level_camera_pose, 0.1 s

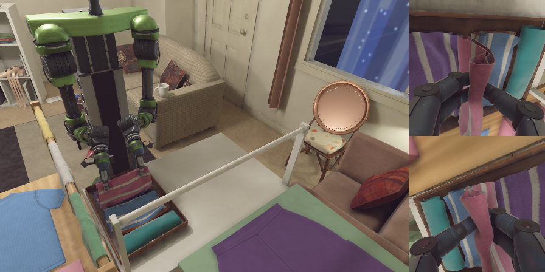R -386 863 769, 11 89 -43, -35 44 82, 0, tips 0 -7 144, 12 7 146, -12 8 146. L -258 863 863, 14 90 -42, 51 -43 -75, 0, tips 0 7 144, 12 -6 145, -12 -7 146. Base. Camera 1004, 3 59 80, 100 -5 0
R403716442511589457465544582000t500500500i500500500m500500500 L435716466514590458551457425000t500500500i500500500m500500500 B500500500

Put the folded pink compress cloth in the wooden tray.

R403720443510590458464543583000t500517491i500486493m500485493 L435720467513590459551458425000t500484492i500513494m500513494
